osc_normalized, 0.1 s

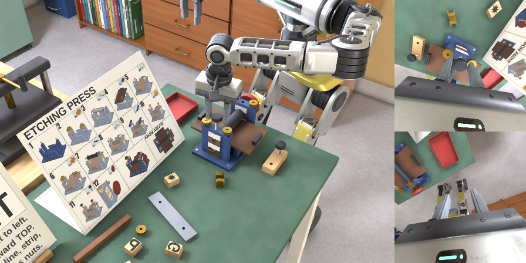R 335 -175 1122, 0 1 -100, -1 -100 -1, 48. L 489 112 999, 0 0 -100, 44 -90 0, 37. Base. Camera 1111 743 1761, -48 -55 -68, -75 66 0

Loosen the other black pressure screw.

[0.000, 0.000, 0.000, 0.000, 0.000, 0.000, 0.13, 0.000, 0.001, -0.002, 0.000, 0.000, -0.357, 0.33, 0.000, 0.000, 0.000]
